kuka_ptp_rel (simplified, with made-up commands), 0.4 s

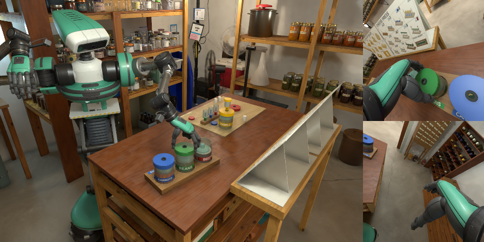R joints 99 64 -47 127 -93 109 -122, 375 -211 358, 0 0 -100, 100 0 0, 96, tips 15 -12 123, 21 106 124, 4 106 125, -13 107 122, -28 104 102. L joints -63 142 52 71 78 -77 98, 628 360 131, -1 -1 -100, -43 -90 1, 78, tips 15 -1 125, 24 -93 126, 6 -93 125, -10 -43 56, -22 -42 51. Torso joints 285. Base. Camera 1440 76 686, -85 28 -45, 31 95 0

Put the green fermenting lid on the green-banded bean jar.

L: PTP_REL {A1 -0.14, A2 0.05, A3 -0.05, A4 0.04, A5 -0.05, A6 0.11, A7 0.18}
L: GRIP(62.6)
L: SET_thumb({thumb_x 0.9, thumb_y 0.2, thumb_z 0.0})
